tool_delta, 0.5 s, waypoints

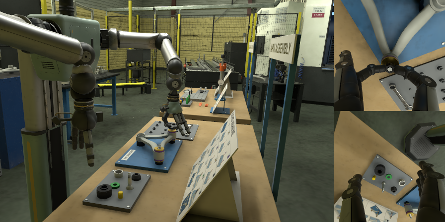R -254 350 813, -1 100 1, -47 -1 88, 126, tips 0 -75 145, 23 74 147, 0 74 147, -23 74 147. L 40 418 1297, 0 100 -3, -74 2 68, 14, tips 0 18 129, 23 -89 140, 0 -14 130, -23 -89 140. Base. Camera 499, 1 24 97, 100 -3 0

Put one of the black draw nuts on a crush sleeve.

R500500500i500500500m500500500r500500500 L501501502500500600486t500496498i500500500m500508496r500500500 B500500500
